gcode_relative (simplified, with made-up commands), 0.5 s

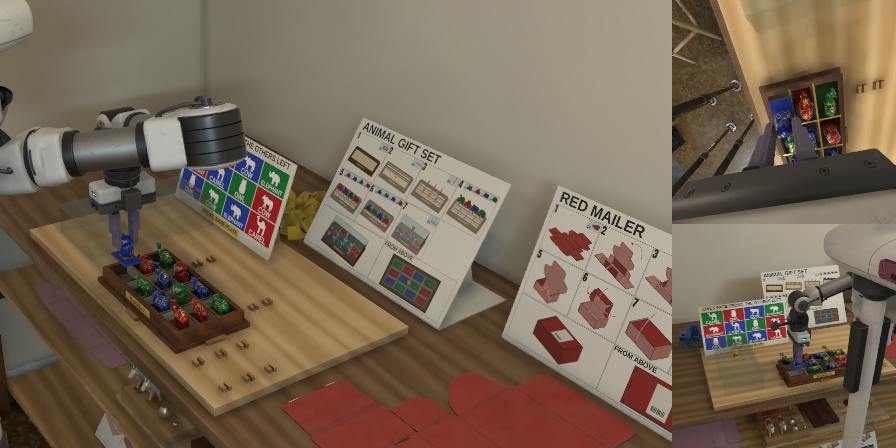R 547 50 121, 0 1 -100, 98 -22 0, 23. Base. Camera -390 -1162 913, 71 54 -44, 63 -78 5

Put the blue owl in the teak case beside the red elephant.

G91 G1 X-2.0 Y-0.3 Z-16.6 A0.0 B0.0 C0.0 S0.0
